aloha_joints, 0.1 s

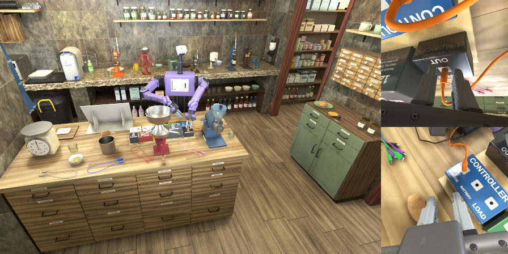R joints 79 28 103 81 83 68 129, 591 30 108, 12 67 -73, 98 -19 -1, 27. L joints 111 4 33 49 -28 -43 19, 762 110 85, 52 -17 -84, 30 95 0, 27. Torso joints 759. Base. Camera 2428 117 1128, -85 0 -53, 0 100 1
[1.932, 0.076, 0.576, 0.852, -0.484, -0.747, 0.329, 0.28, 1.385, 0.481, 1.792, 1.413, 1.446, 1.193, 2.247, 0.28, 0.759, 0.000, 0.000, 0.000]

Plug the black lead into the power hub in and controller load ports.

[1.981, 0.096, 0.562, 0.926, -0.492, -0.727, 0.345, 0.28, 1.385, 0.481, 1.791, 1.413, 1.446, 1.193, 2.248, 0.28, 0.759, 0.000, 0.000, 0.000]
